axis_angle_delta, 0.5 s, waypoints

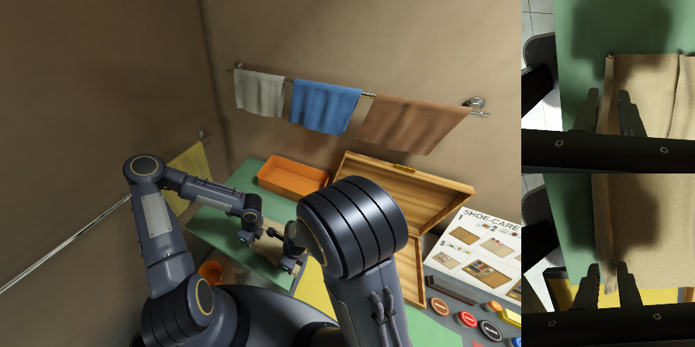R 283 -18 41, -7 3 -100, 96 -26 -8, 19. L 331 138 45, -8 2 -100, 96 -26 -8, 22. Base. Head 15 45. Camera 51 22 736, 68 18 -71, 26 -97 0

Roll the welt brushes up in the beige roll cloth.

right position: -0.8 1.8 -1.5; rotation: 0.26 0.97 0.00 5.5; gripper: 1.1
left position: -2.2 -3.0 -1.6; rotation: 0.26 0.97 -0.01 5.9; gripper: 1.4
base: 0.0 0.0 0.0
head: 0.2 0.0
